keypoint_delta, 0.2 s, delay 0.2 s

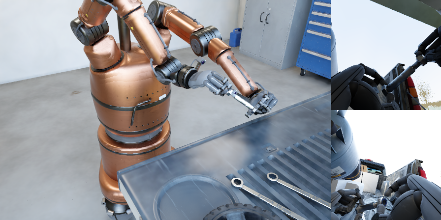R 169 335 638, 81 45 -38, 4 -69 -73, 10, tips 14 23 90, 15 55 92, 5 36 62, -8 34 55. L 228 372 601, -59 10 -80, -37 85 38, 7, tips 15 -25 90, 15 -52 91, 5 -38 52, -8 -36 47. Camera 1326, 0 52 85, 100 1 0

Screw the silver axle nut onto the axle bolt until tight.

R506503498500496495499503503t500502500i500494500m500500499r500501499 L500500500503493497497505503t501491497i502508496m500500500r500500500
